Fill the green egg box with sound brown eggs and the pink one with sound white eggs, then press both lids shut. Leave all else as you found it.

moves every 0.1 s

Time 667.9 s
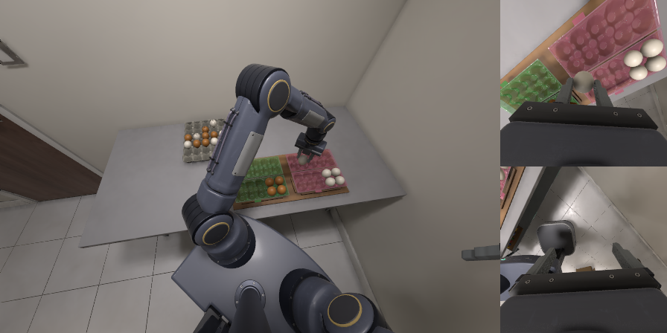C558 R630606250500600500583500444110e570532201 L561660359500600500587500450039e504554329 E535558

L552502477500508499500
L550504478500508499500
L537508484500506499500
L521511490
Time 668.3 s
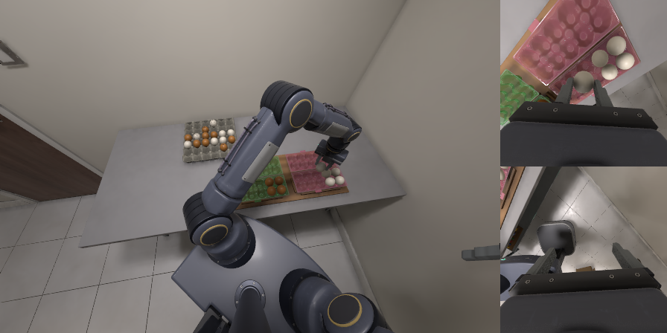C558 R630606250500600500583500444110e570532202 L579663352500600500581500442039e517561326 E535558

L508508496
hold
hold
hold
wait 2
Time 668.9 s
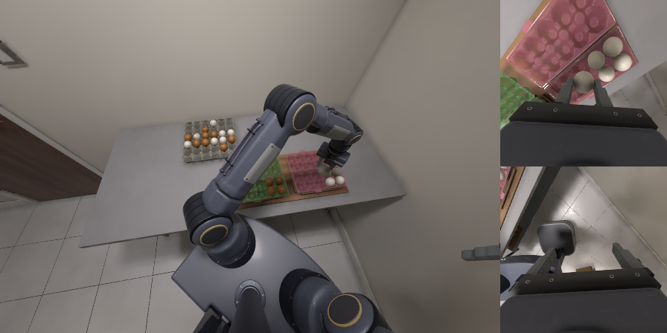C558 R630606250500600500583500444110e570532202 L581664351501600500582499442039e519563326 E535558

L497499500
hold
hold
L499500500
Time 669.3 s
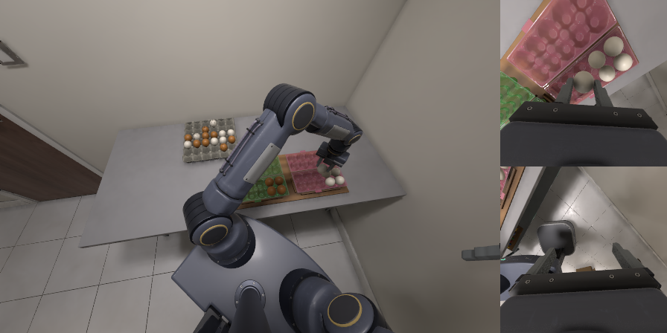C558 R630606250500600500583500444110e570532202 L580664351501600500582499442039e519563326 E535558

hold
L499501500
L498506500500501501500
L498514500
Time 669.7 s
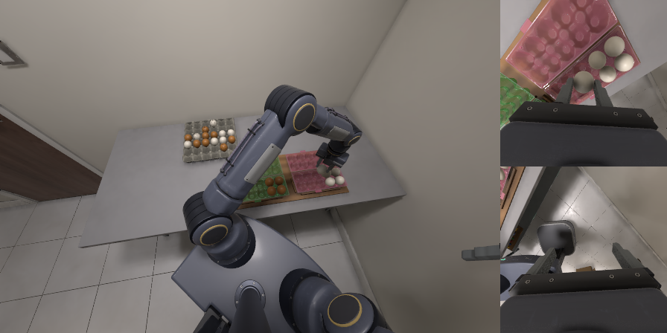C558 R630606250500600500583500444110e570532202 L580666351500600500581500441039e519564327 E535558

L498524501
L498530501
L498529501
L498521500500500500504
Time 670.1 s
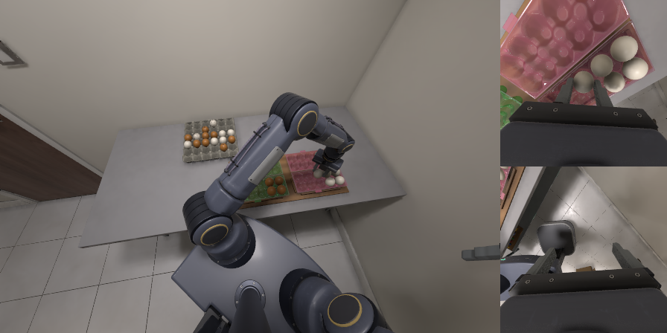C558 R630606250500600500583500444110e570532201 L580678351500600500581500441039e523570328 E535558

L499511500
hold
hold
hold
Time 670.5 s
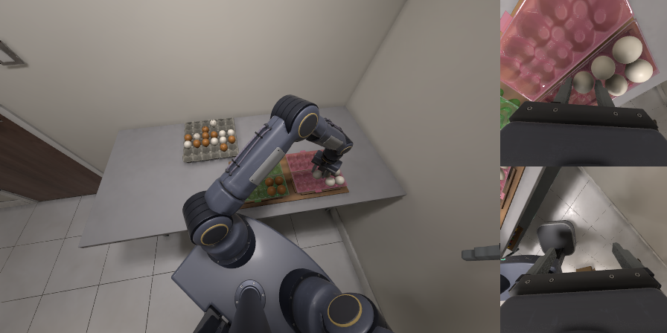C558 R630606250500600500583500444110e570532201 L580680352500600500581500441043e524571329 E535558

hold
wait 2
L498490500
L497480501501501500500
L488468505501503500500
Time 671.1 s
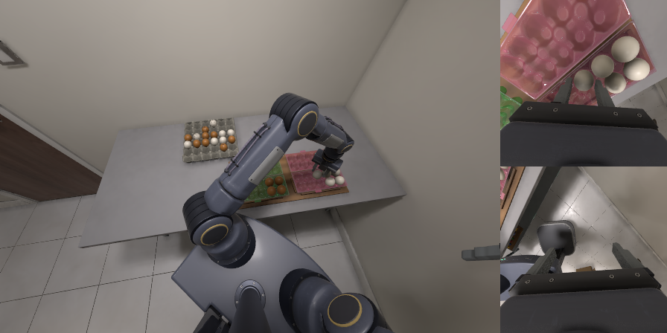C558 R630606250500600500583500444110e570532201 L580676352500600500581500441043e522569328 E535558

L477465511501505501500
L465473518502509502500
L458487521503511502500e470483510
L452496524503511502500
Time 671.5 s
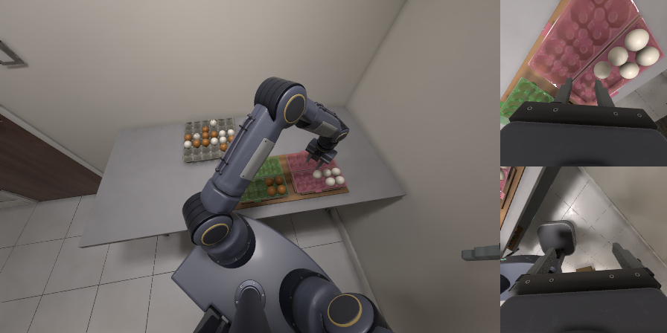C558 R630606250500600500583500444110e570532202 L568666358498600503573504432043e512560330 E535558

L448498527503510502500
L448499526502509502500
L448499526502509501500
L448500526502509501500
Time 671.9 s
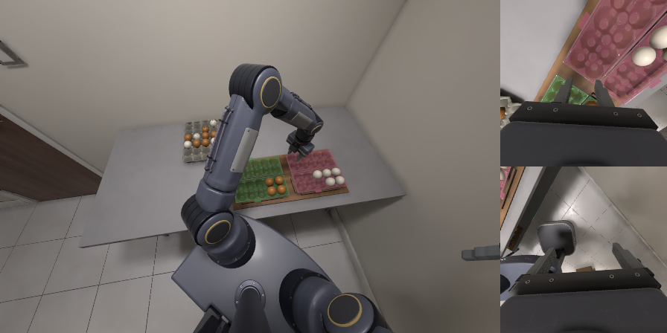C558 R631606250500600500583500444110e570532202 L546665369497600507563507423043e498555334 E535558

L449500526503509502500
L449499526503509502500
L449499526503509501500
L449499526502509501500
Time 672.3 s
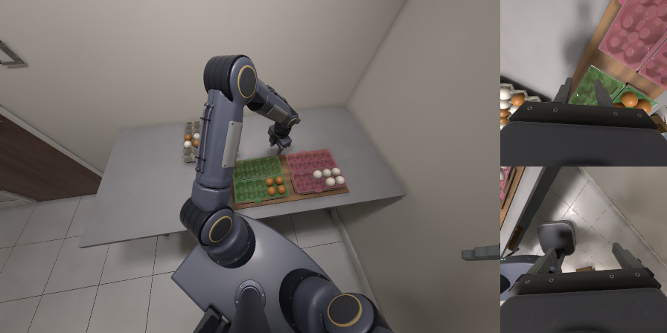C558 R631606250500600500583500444110e570532202 L525665379496599511552512415043e485552336 E535558

L449499526502509502500
L449499526503509502500
L449499526503509501500
L448500526503509501500
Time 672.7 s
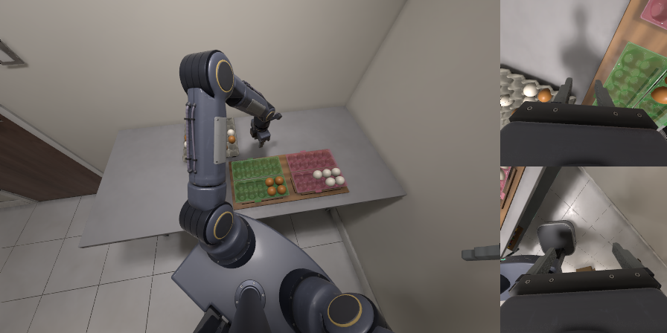C558 R631606250500600500583500444110e571532202 L504665390496599515540515410043e472552338 E535558

L448499527503509502500
L450499526503509502500
L451500525502510502500
L453504524502510502500
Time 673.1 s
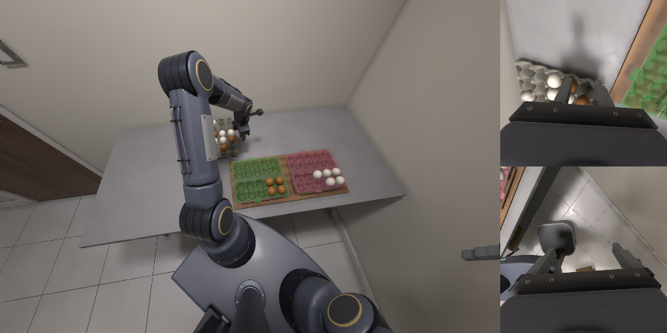C558 R631606250500600500583500444110e571532202 L483666401496598519527519406043e461553339 E535558

L459508521503509501500
L470513515503507501500
L483514508502505501500
L494509503
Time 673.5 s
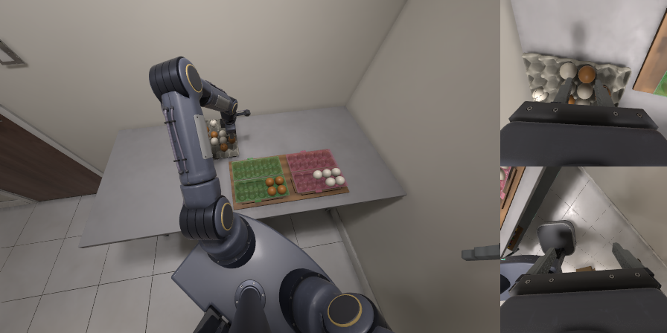C558 R631606250500600500583500444110e571532201 L470670407496597522516522404043e455558342 E535558

L498503500
hold
hold
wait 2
L501499499
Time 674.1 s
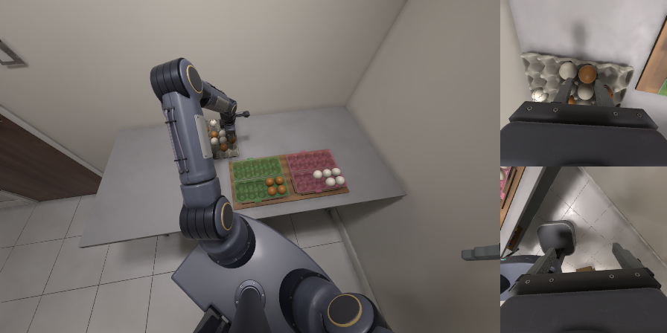C558 R631606250500600500583500444110e571532201 L470671408496597522516523404043e454558342 E535558

hold
L501499499
hold
hold
hold
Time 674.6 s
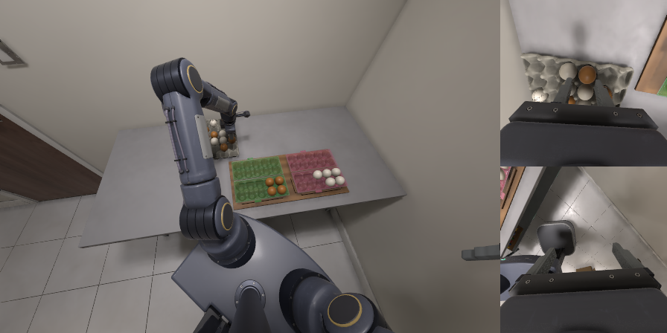C558 R631606250500600500583500444110e571532201 L470671408496597522516523404043e455558342 E535558

L500507499
L500515499
L500519499
L500517499500499500500
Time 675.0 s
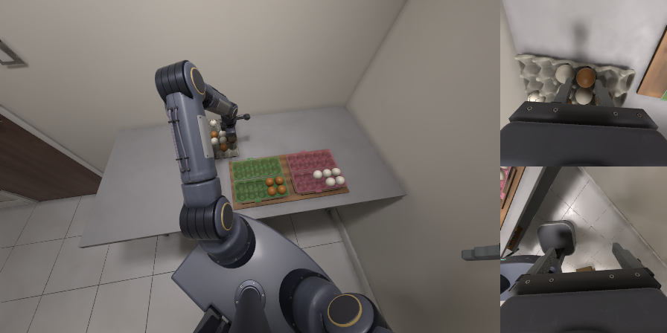C558 R631606250500600500583500444110e571532201 L470676408496597522516523404043e456561345 E535558

L499512499
L499507499
hold
hold
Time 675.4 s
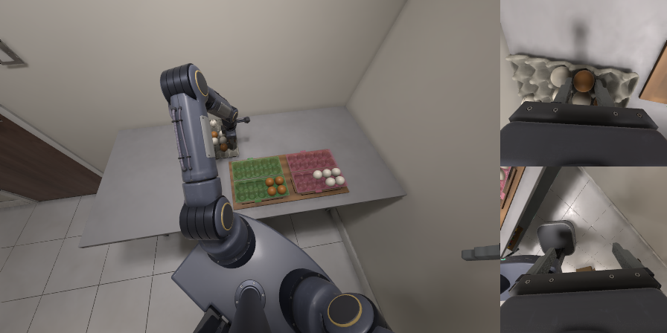C558 R631606250500600500583500444110e571532201 L470680408496597522517523404043e456563346 E535558

hold
L500499499500500499497
hold
L500499500500500500500
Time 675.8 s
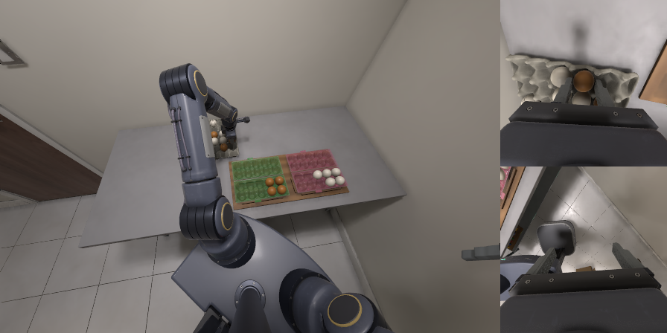C558 R631606250500600500583500444110e571532201 L470680408497597522517523404043e456563346 E535558

hold
hold
hold
hold
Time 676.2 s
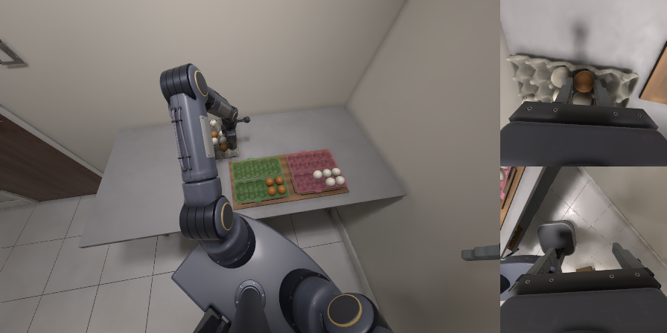C558 R631606250500600500583500444110e571532201 L470680408496597522517523404040e456563346 E535558

L500499499500500500497
hold
L499499499500500500497
hold
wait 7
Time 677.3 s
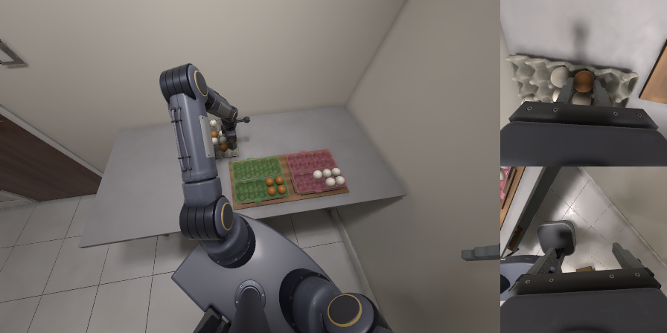C558 R631606250500600500583500444110e571532201 L470680408496597522517522404037e456563346 E535558

L499497499
L499493499
L499486499
L500478499
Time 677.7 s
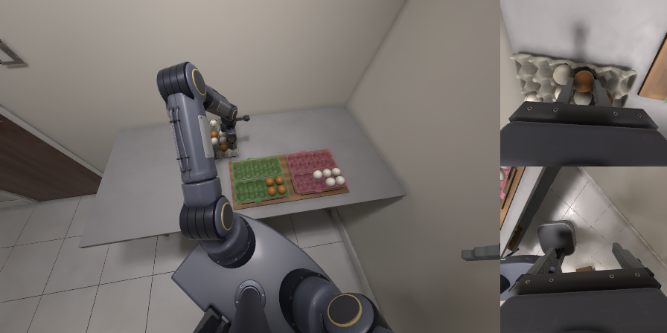C558 R631606250500600500583500444110e571532201 L470677408496597522517522404037e455562345 E535558

L501464497500498500500
L504453493500495500500
L510456482500491500500
L516471470500488500500
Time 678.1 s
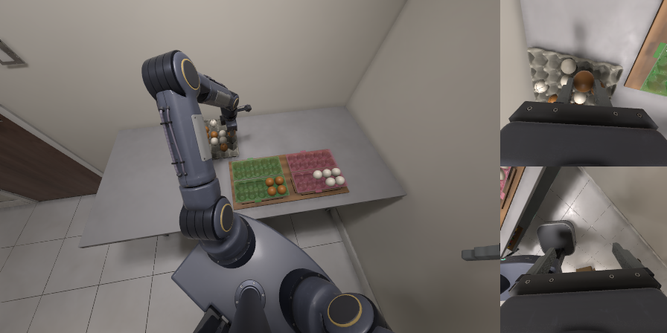C558 R631606250500600500583500444110e571532201 L473661403494597522526522406037e455552337 E535558

L521484460500486500500
L524494455500485500500
L526499451499485500500
L527501450499486500500
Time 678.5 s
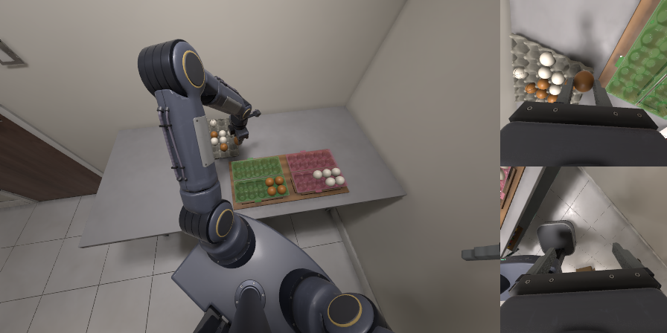C558 R631606250500600500583500444110e571532202 L483658384490597520545522413037e461544328 E535558

L528501449500486500500
L527501449500486500500e513491487
L527501449500486500500
L527502449499486500500
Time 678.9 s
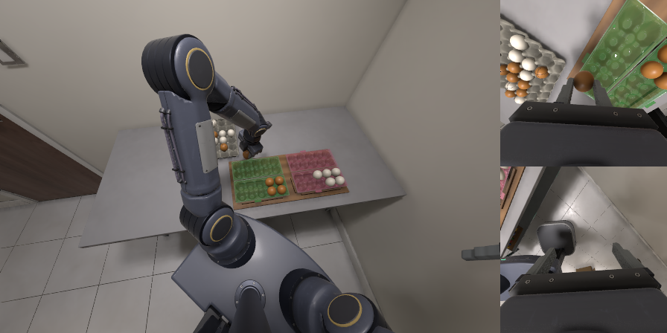C558 R631606250500600500583500444110e571532202 L495659364486597518561523424037e468539322 E535558

L528502449499486500500
L527502450500486500500
L524503454500486500500
L520505460499486500500
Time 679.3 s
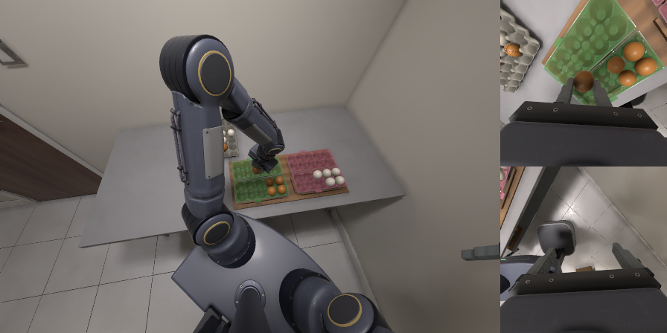C558 R631606250500600500583500444110e571532202 L506660345482597515574523437037e476537318 E535558

L514509471499490499500
L509512481500494499500
L504508491
hold
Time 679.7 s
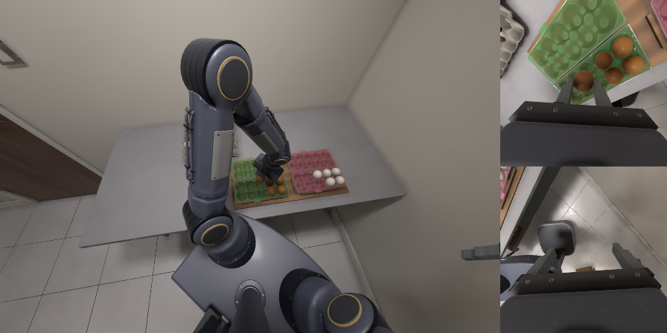C558 R631606250500600500583500444110e571532202 L509664338481597514579523443037e484538318 E535558

hold
hold
L499500500
hold
L499504500
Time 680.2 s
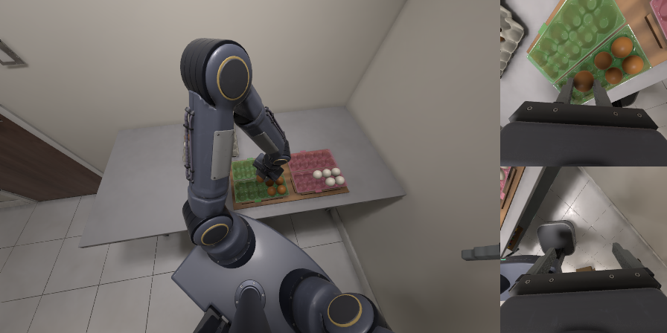C558 R631606250500600500583500444110e571532202 L510664338482597513579523443037e484538318 E535558

L499510500
L499520500
L499528500
L499530500499500500500
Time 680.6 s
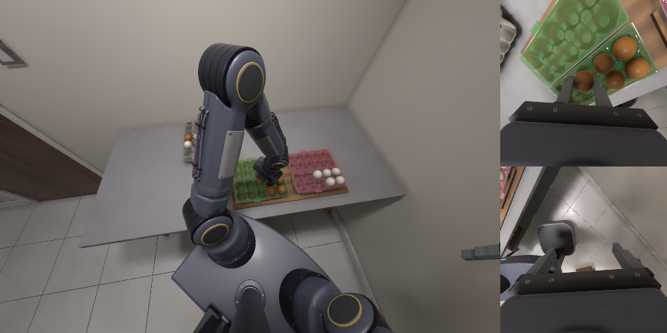C558 R631606250500600500583500444110e571532202 L510672338482597513579523443037e491542321 E535558

L499524500
L498516500500500500506
hold
hold
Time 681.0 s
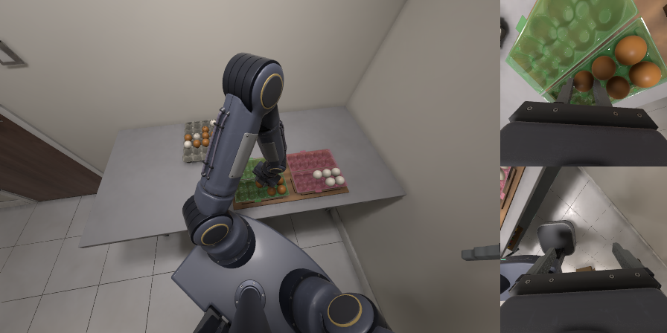C558 R631606250500600500583500444110e570532202 L509679338481597513579523443037e499547324 E535558

hold
hold
hold
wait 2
L499491499
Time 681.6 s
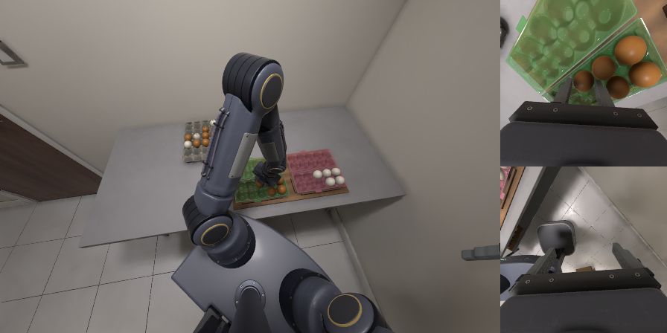C558 R631606250500600500583500444110e571532202 L509679338481597513579522443043e498547324 E535558

L498481501500499500500
L492471510500496500500
L484467520500493500500
L478476528500488499500
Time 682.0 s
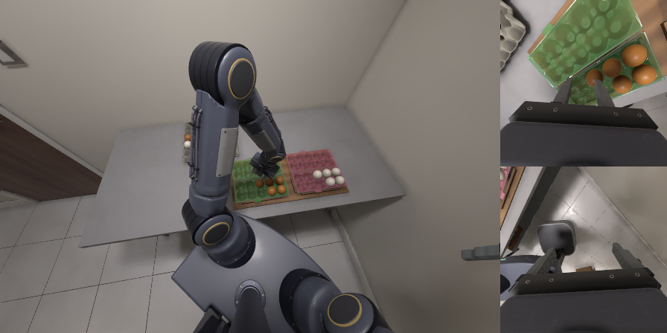C558 R631606250500600500583500444110e571532202 L505667344481597511583522449043e486541322 E535558

L474489533500485500500
L470497539500484500500
L467499543500486500500
L466499545501487500500
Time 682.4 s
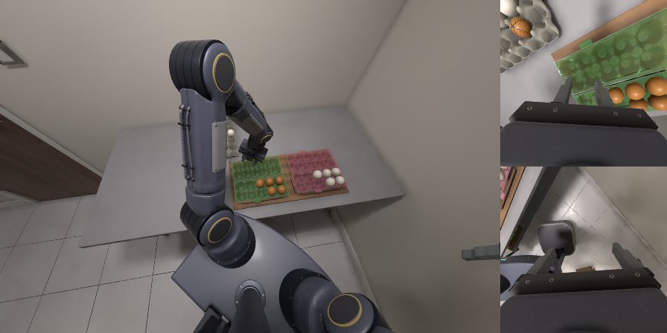C558 R631606250500600500583500444110e571532202 L493666360479598507592522468043e476542325 E535558

L466499544501487500500
L466500544501487500500
L465500545500487500500
L465499545500487501500
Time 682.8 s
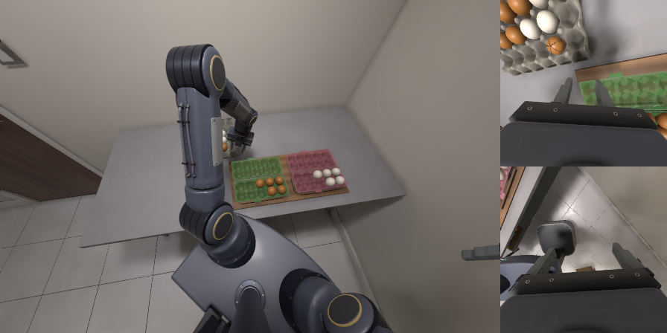C558 R631606250500600500583500444110e571532202 L478666379478598503597522486043e471546332 E535558

L467499545501487500500
L467500545501486500500
L468501542501486500500
L471504538500487500500
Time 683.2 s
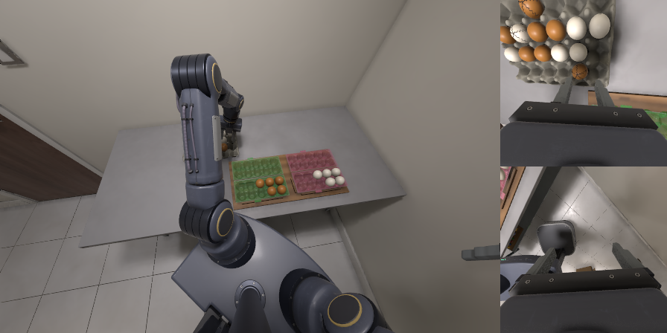C558 R631606250500600500583500444110e571532201 L465666397478598499597522505043e468554340 E535558

L475508533500488500500
L483513522501491500500
L490514512501494500500
L496509505
